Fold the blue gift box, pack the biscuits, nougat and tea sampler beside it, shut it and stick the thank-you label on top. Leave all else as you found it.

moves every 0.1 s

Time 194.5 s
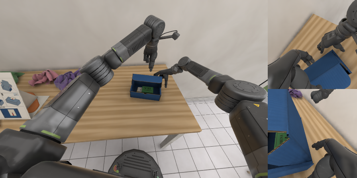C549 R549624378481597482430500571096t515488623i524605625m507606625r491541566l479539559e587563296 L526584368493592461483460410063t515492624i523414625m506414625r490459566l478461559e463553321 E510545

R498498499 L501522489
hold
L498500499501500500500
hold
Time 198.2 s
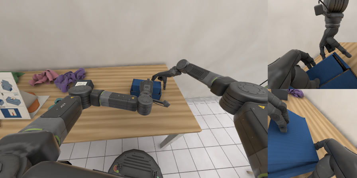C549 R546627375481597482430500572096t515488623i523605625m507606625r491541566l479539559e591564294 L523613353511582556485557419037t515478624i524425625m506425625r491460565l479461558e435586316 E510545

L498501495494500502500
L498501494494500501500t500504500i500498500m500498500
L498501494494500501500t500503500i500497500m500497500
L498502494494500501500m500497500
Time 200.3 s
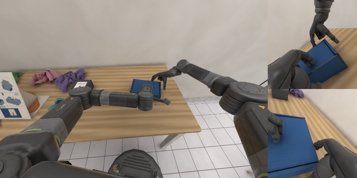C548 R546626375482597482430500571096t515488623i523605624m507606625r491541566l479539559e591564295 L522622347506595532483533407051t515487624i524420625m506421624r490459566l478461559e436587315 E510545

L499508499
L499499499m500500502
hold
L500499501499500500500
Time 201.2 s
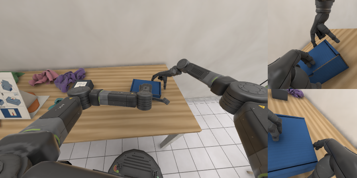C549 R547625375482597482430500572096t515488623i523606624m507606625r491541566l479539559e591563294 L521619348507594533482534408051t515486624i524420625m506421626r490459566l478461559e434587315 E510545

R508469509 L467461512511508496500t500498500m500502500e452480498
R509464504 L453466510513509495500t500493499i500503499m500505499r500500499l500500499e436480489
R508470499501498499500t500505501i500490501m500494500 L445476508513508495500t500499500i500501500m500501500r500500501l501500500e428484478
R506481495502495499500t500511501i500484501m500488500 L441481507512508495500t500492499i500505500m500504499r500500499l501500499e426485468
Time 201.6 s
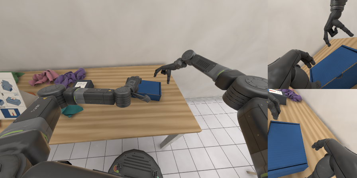C548 R551613377483597483429500570094t515491624i523599625m507602625r491541566l479539559e591558295 L502607353518586548474551418044t515483624i524422625m506424625r490460566l479461559e411580311 E510545

R504490493503493498500t500511501i500485501m500488500 L442484506512508495500t500500501i500502500m500501500r500500501l500500501e429484460
R505493493503493498500t500512500i500487500m500488500 L442485507512508495500t500496500i500502500m500503500e433482452
R504492493504492498500t500512500i500487500m500488500 L442485507512508495500t500493499i500504499m500505499r500500498l500500498e440479447
R504493493504492498500t500512500i500488500m500488500 L441484507512508495500t500501500i500501500m500500501r499500500l501500500
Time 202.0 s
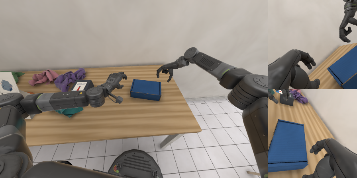C549 R553610375487598486421499562060t515507624i523580625m506586625r491541566l479539559e594555294 L479600356530575559470566431033t515476624i524427625m506428625r490459565l479461558e384572292 E510545

R504493492503492498500t500512500i500488500m500488500 L442485505511508496500t500501500m500500501l500500501
R504492493503493498500t500511500i500490500m500488500 L442487503510506496500t500503501i500500501m500499501
R504493493504492498500t500510500i500495500m500488500 L442491498504501498500t500499500i500500501m500501499
R505493492504492498500t500509500i500497500m500495500 L443495491497494501500t500494499i500503500m500504499r500500499l501500499
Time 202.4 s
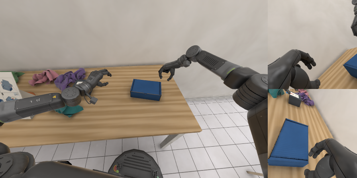C548 R555607373492599490415498553034t515521625i523569625m506570625r491541566l479539559e597554293 L455595357535568564469573439036t515478624i524426626m506428625r490460566l478461560e369562270 E510545

R505493492503492498500t500503500m500496500 L445495487492488503500t500499500i500501500m500501500r501500500l501500500
R505493493503493498500i501500500m500499500 L445497484490486503500t500495499i500503499m500502499r500500499l500500499
R505493493503493498500t500505499i500497499m500496499 L446497484490486503500t500500501i500502500m500501501r500500501l500500501
R505492493503492498500t500502500i501500500m500499500 L444498484490486503500t500496500i500503500m500502500r500501500l500500499
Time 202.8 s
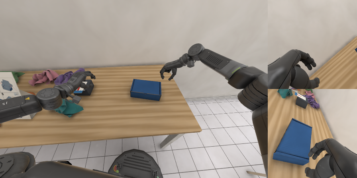C548 R556605370496600493410499543027t515525624i524567625m506567625r491541566l479539559e599553291 L431595352520578559479563425029t515475624i524430625m506430625r490460566l479461560e364549254 E510545

R505492493504492498500t500505499i500498500m500498500 L444498484490486503500t500501500i500501500m500501500r500500501l501500500e499473462
R504493493504492498500t500499500i500501500m500501500 L445498485490487503500i500502500m500501500
R505493492504492498500m500501500 L445497485490486504500t500499500i500501500
R505493492503492498500 L445498484490486504500t500492499i500503499m500503499r500500499l500500499
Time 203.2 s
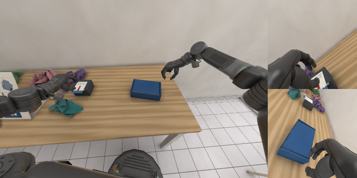C548 R558602368499600499405500532027t515526624i524568625m506568625r491541566l479539559e601552290 L407595345506586550493551414027t515474624i524432625m506432625r490460566l479461559e364538239 E510545

R504494494502494499500 L457498488492489503500t500499500i500501500m500501500r500500499l500500501
R502497497e501495499 L479498494t501494499i499505500m500505499r500500498l500500499
Lt500504501i500500501m500500501r500500501l500500501
Li500499500r500500501
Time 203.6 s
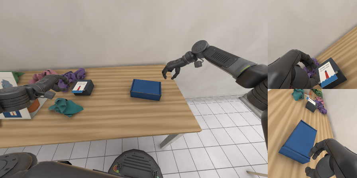C548 R559601367500600500404500529028t515525624i524568625m506568625r491541566l479539559e602550289 L398595343501589546498546411021t515471624i523434626m506434625r490460566l479461559e366531235 E510545

R501499500500500500500
R501499499 Lm500499500
hold
hold
L502499499
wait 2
L502498499
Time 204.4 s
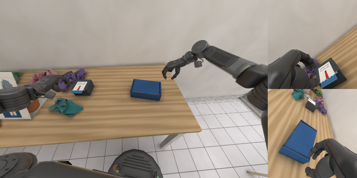C548 R559601367500600500404500529028t515525624i524568625m506568625r491541566l479539559e602550289 L398595343501589546498546411026t515474625i524433625m506433625r490460566l479461560e366531235 E510545

hold
L501500498
L499508495505499500500
L498518491511499500500e495528488
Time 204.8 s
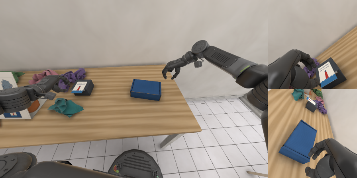C548 R559601367500600500404500529028t515525624i524568625m506568625r491541566l479539559e602550289 L398596342500588548499548412026t515474625i524433625m506433625r490460566l479461560e365533234 E510545

L499524489515500500500e495534487
L499526489517500500500e496534490
L499527490518500500500
L500529491518501500500
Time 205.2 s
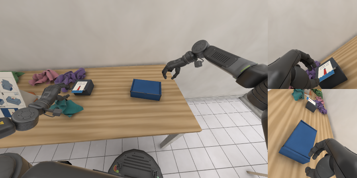C548 R559601367500600500404500529028t515525624i524568625m506568625r491541566l479539559e602550289 L397606339500574567500567426026t515474625i524433625m506433625r490460566l479461560e364547230 E510545

L501532500517501500500
L502534512517501500500e497515562
L503528523513501500500e501513567
L503517529e505511549
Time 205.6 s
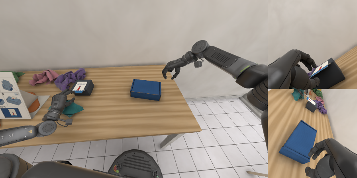C548 R559601367500600500404500529028t515525624i524568625m506568625r491541566l479539559e602550289 L398619344502557582499582443026t515474625i524433625m506433625r490460566l479461560e363554250 E510545

L501506526
L501500518t500498500m500501500
L501499509t500494500i500504500m500505500
Lm500505500
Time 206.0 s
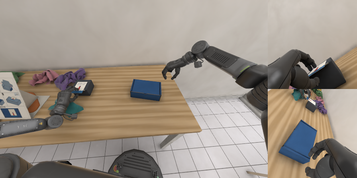C548 R559601367500600500404500529028t515525624i524568625m506568625r491541566l479539559e602550289 L398621352502556583499583444022t515472625i524434625m506434625r490460566l479461560e365556258 E510545

L500499500501500500500t500495500i500505500m500505500
Lt500495500i500505500m500505500
L501499499t500495500i500505500m500505500
Lt500495500i500505500m500505500
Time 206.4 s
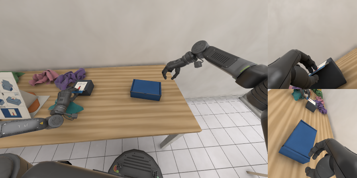C548 R559601367500600500404500529028t515525624i524568625m506568625r491541566l479539559e602550289 L398621353502555583499583445009t515465625i524440625m506441626r490460566l479461560e365556259 E510545

Lt500495500i500505500m500506500
Lt500495500i500505500m500501500
Lt500494500i500506500m500500499
Lt500494498i499502499m500505498l500500499
